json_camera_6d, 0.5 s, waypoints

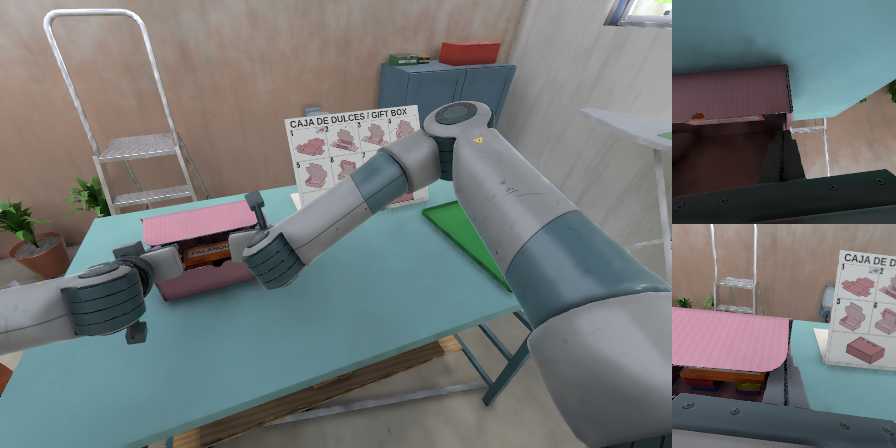R -168 9 663, -30 -16 94, 95 -16 28, 2. L -372 55 600, -33 -15 93, -92 27 -29, 2. Base. Head -21 37. Camera 1313, 0 -80 -61
{"right": {"position": [-0.168, 0.009, 0.663], "rotation": [-0.107, -0.974, -0.201, 0.948, -0.161, 0.276], "gripper": 0.002}, "left": {"position": [-0.372, 0.055, 0.600], "rotation": [0.205, 0.951, 0.230, -0.921, 0.267, -0.285], "gripper": 0.002}, "base": [0.000, 0.000, 0.000], "head": [-0.360, 0.650]}

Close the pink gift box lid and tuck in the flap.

{"right": {"position": [-0.169, 0.010, 0.662], "rotation": [-0.105, -0.974, -0.203, 0.946, -0.161, 0.280], "gripper": 0.000}, "left": {"position": [-0.369, 0.056, 0.591], "rotation": [0.194, 0.954, 0.229, -0.924, 0.256, -0.284], "gripper": 0.024}, "base": [0.000, 0.000, 0.000], "head": [-0.360, 0.650]}
